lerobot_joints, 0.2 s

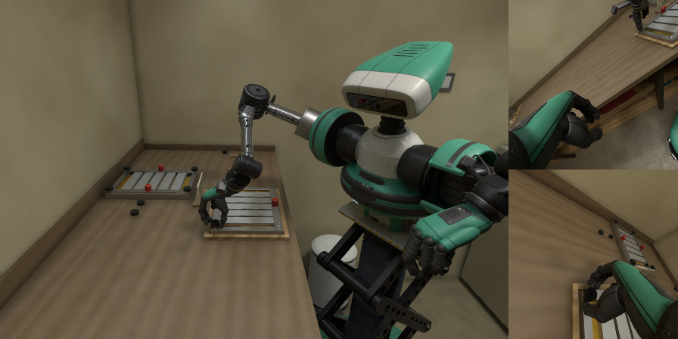R joints -50 135 52 116 73 -89 128, 495 -235 50, 0 1 -100, 50 -86 -1, 34, tips 14 22 125, 24 70 125, 6 71 125, -10 41 60, -22 40 54. L joints 96 115 -59 140 113 -70 0, 327 310 195, -1 0 -100, -88 48 1, 16, tips 15 -31 125, 23 -61 126, 7 -62 126, -10 -40 66, -21 -39 59. Torso joints 211. Base. Camera 844 552 573, -49 -79 -38, -86 52 3
{"right_j1.pos": -50.2, "right_j2.pos": 135.5, "right_j3.pos": 52.2, "right_j4.pos": 116.0, "right_j5.pos": 72.9, "right_j6.pos": -88.8, "right_j7.pos": 127.8, "right_grip.pos": 35, "right_thumb_x.pos": 14.3, "right_thumb_y.pos": 22.1, "right_thumb_z.pos": 124.6, "right_index_x.pos": 24.2, "right_index_y.pos": 70.3, "right_index_z.pos": 125.1, "right_middle_x.pos": 5.8, "right_middle_y.pos": 71.1, "right_middle_z.pos": 125.1, "right_ring_x.pos": -9.7, "right_ring_y.pos": 41.2, "right_ring_z.pos": 60.2, "right_little_x.pos": -21.9, "right_little_y.pos": 40.3, "right_little_z.pos": 53.8, "left_j1.pos": 96.1, "left_j2.pos": 115.1, "left_j3.pos": -59.4, "left_j4.pos": 139.7, "left_j5.pos": 113.0, "left_j6.pos": -69.8, "left_j7.pos": -0.2, "left_grip.pos": 16, "left_thumb_x.pos": 15.5, "left_thumb_y.pos": -31.2, "left_thumb_z.pos": 124.8, "left_index_x.pos": 23.3, "left_index_y.pos": -61.5, "left_index_z.pos": 125.7, "left_middle_x.pos": 6.7, "left_middle_y.pos": -62.0, "left_middle_z.pos": 125.6, "left_ring_x.pos": -10.0, "left_ring_y.pos": -40.1, "left_ring_z.pos": 65.9, "left_little_x.pos": -21.5, "left_little_y.pos": -39.2, "left_little_z.pos": 59.1, "t1.pos": 211.4, "forward.pos": 0.0, "left.pos": 0.0, "turn_left.pos": 0.0}

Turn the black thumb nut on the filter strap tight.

{"right_j1.pos": -45.0, "right_j2.pos": 124.3, "right_j3.pos": 47.3, "right_j4.pos": 124.6, "right_j5.pos": 61.2, "right_j6.pos": -73.1, "right_j7.pos": 101.7, "right_grip.pos": 36, "right_thumb_x.pos": 15.2, "right_thumb_y.pos": 21.9, "right_thumb_z.pos": 124.6, "right_index_x.pos": 24.2, "right_index_y.pos": 70.9, "right_index_z.pos": 125.1, "right_middle_x.pos": 5.7, "right_middle_y.pos": 71.5, "right_middle_z.pos": 125.1, "right_ring_x.pos": -9.7, "right_ring_y.pos": 39.2, "right_ring_z.pos": 64.2, "right_little_x.pos": -20.9, "right_little_y.pos": 39.5, "right_little_z.pos": 57.7, "left_j1.pos": 96.1, "left_j2.pos": 115.1, "left_j3.pos": -59.4, "left_j4.pos": 139.7, "left_j5.pos": 113.0, "left_j6.pos": -69.8, "left_j7.pos": -0.1, "left_grip.pos": 16, "left_thumb_x.pos": 15.3, "left_thumb_y.pos": -31.4, "left_thumb_z.pos": 125.0, "left_index_x.pos": 23.3, "left_index_y.pos": -61.5, "left_index_z.pos": 125.7, "left_middle_x.pos": 6.7, "left_middle_y.pos": -62.0, "left_middle_z.pos": 125.7, "left_ring_x.pos": -10.0, "left_ring_y.pos": -40.0, "left_ring_z.pos": 65.9, "left_little_x.pos": -21.2, "left_little_y.pos": -39.2, "left_little_z.pos": 58.5, "t1.pos": 211.3, "forward.pos": 0.0, "left.pos": -0.1, "turn_left.pos": 0.0}
